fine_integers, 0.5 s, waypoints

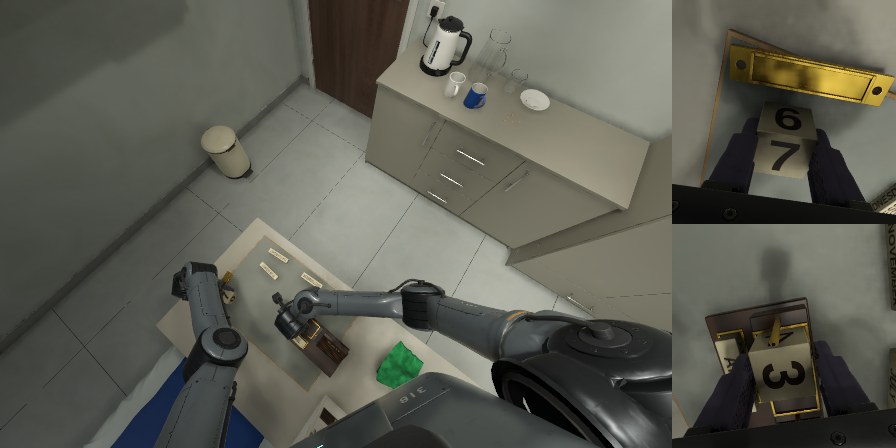R 259 99 81, 5 3 -100, 46 -89 0, 54. L 453 328 45, -13 -11 -99, 64 -77 0, 44. Base. Camera 211 -23 989, 33 -15 -93, -41 -91 0
25882,9920,8136,-30363,-7345,-825,5393,45287,32813,4473,28926,10427,-2506,4430,0,0,0

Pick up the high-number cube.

25904,9975,10400,-30034,-7117,-838,6529,44644,32324,6370,29311,9224,-2375,3628,1,1,0
